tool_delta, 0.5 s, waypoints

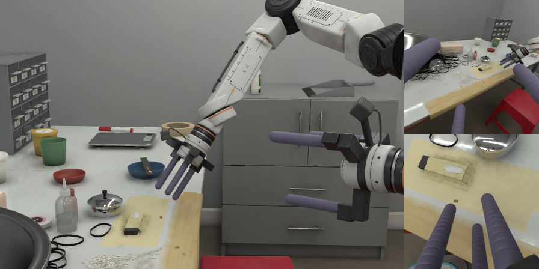R -87 490 1399, -53 78 -33, -79 -31 53, 44. L 147 246 861, -77 7 64, 58 -34 74, 116. Camera 544, 0 24 97, 100 0 0

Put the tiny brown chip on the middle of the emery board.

R509499507481490526500 L500499500500500500500
